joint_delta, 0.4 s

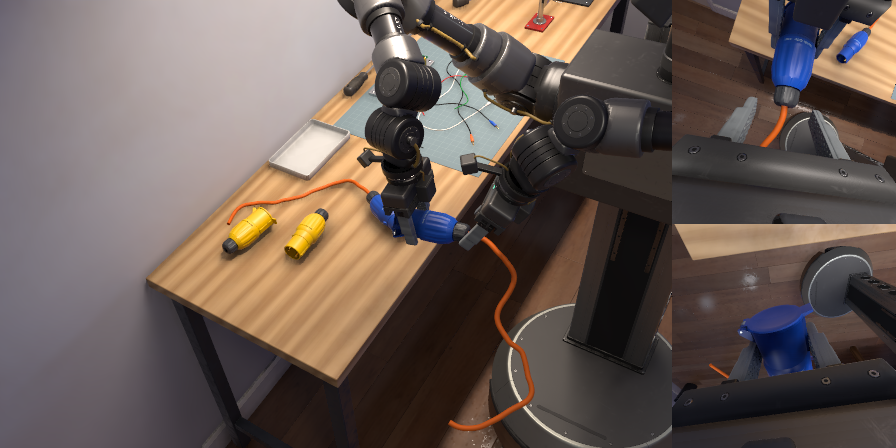R joints -30 139 39 120 -54 38 67, 434 -299 266, -2 18 -98, -99 -11 0, 52. L joints 130 -8 -101 92 -42 25 -55, 424 -193 308, 6 -46 -88, -99 -12 0, 66. Torso joints 689. Camera 1199 150 1191, -54 -45 -71, -55 83 -10

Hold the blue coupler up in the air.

R479512559517429467515490 L456457477478517455496500
